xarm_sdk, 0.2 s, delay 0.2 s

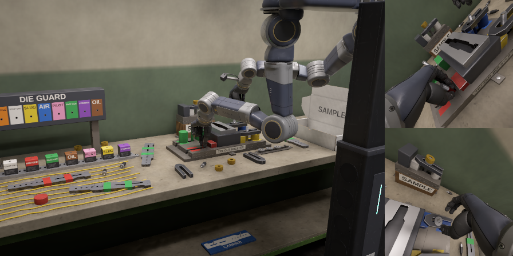R 562 36 154, 0 0 -100, 97 -26 0, 36, tips 15 21 124, 24 72 125, 7 73 125, -10 40 66, -21 39 59. L 458 257 53, 5 -1 -100, -96 27 -5, 3, tips 15 -36 124, 23 -54 125, 6 -55 125, -10 -43 56, -22 -41 51. Base. Camera -776 953 518, 85 -44 -27, -46 -89 1
right.set_servo_cartesian([562.1, 35.9, 154.0, 180.0, 0.3, 74.8])
right.set_gripper_position(323)
right.move_thumb(15.4, 21.0, 124.4)
right.move_index(24.1, 72.2, 125.3)
right.move_middle(6.7, 72.8, 125.4)
right.move_ring(-9.7, 40.4, 65.8)
right.move_little(-21.5, 38.6, 59.4)
left.set_servo_cartesian([458.3, 256.8, 52.6, -177.1, 0.3, -105.7])
left.set_gripper_position(24)
left.move_thumb(14.6, -36.4, 124.2)
left.move_index(23.4, -53.5, 125.3)
left.move_middle(6.1, -54.8, 125.4)
left.move_ring(-10.1, -43.2, 55.7)
left.move_little(-21.9, -41.4, 51.1)
base.move(0.0, 0.0, 0.0)

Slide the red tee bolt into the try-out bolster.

right.set_servo_cartesian([531.0, 18.0, 146.8, 180.1, 0.0, 75.8])
right.set_gripper_position(325)
right.move_thumb(15.5, 20.9, 124.4)
right.move_index(24.0, 72.3, 125.3)
right.move_middle(6.6, 72.6, 125.3)
right.move_ring(-9.7, 40.5, 66.0)
right.move_little(-21.2, 38.6, 59.4)
left.set_servo_cartesian([458.3, 255.8, 51.7, -177.1, 0.2, -105.8])
left.set_gripper_position(45)
left.move_thumb(14.6, -34.5, 124.1)
left.move_index(23.4, -55.1, 125.1)
left.move_middle(6.1, -56.7, 125.2)
left.move_ring(-10.2, -43.5, 55.5)
left.move_little(-21.1, -40.6, 51.8)
